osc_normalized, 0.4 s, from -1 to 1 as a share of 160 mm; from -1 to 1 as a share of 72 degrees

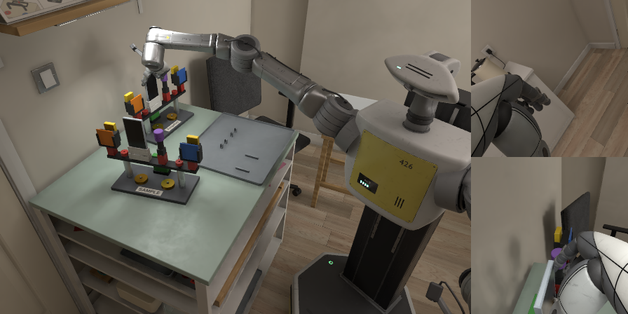R 368 -974 262, 24 -55 -80, -93 -37 -2, 49, tips 11 6 134, 16 95 136, 7 49 68, -11 47 61. L 604 338 233, 0 0 -100, -100 0 0, 104, tips 9 10 133, 25 -112 135, 6 -113 135, -11 -113 131. Base. Camera 917 304 872, -49 -62 -61, -78 62 0

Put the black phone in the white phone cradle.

[0.000, 0.000, 0.000, 0.000, 0.000, 0.000, -0.05, -0.003, -0.013, 0.000, 0.000, 0.014, 0.000, 0.000, -0.012, 0.061, 0.000, -0.013, 0.046, 0.000, 0.000, 0.000, 0.000, 0.000, 0.000, -1.00, 0.000, 0.000, 0.000, 0.000, 0.000, 0.000, 0.000, 0.000, 0.000, 0.000, 0.000, 0.000, 0.000, 0.000, 0.000]
